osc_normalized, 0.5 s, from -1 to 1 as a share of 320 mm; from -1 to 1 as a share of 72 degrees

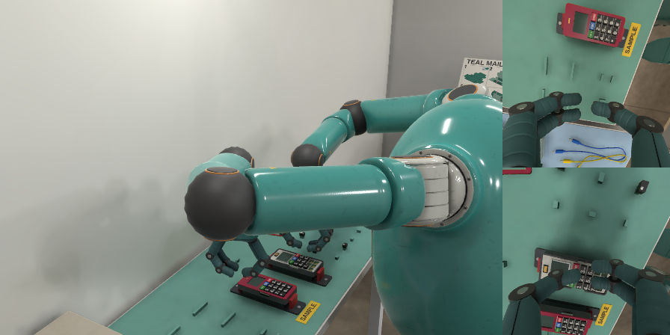R 332 -27 858, 0 1 -100, -96 -28 -1, 13, tips 0 -16 130, 12 14 131, -12 14 130. L 347 249 941, -1 0 -100, -99 -14 1, 12, tips 0 15 130, 12 -14 130, -12 -14 130. Base. Camera -147 1015 1555, 48 -79 -39, -86 -51 -2

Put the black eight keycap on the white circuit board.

[0.150, -0.292, -0.017, 0.003, -0.003, 0.722, 0.80, 0.000, 0.000, 0.000, 0.000, 0.000, 0.000, 0.000, 0.000, 0.000, 0.000, 0.000, 0.000, 0.000, 0.000, 0.000, 0.82, 0.000, 0.000, 0.000, 0.000, 0.000, 0.000, 0.000, 0.000, 0.000, 0.000, 0.000, 0.000]
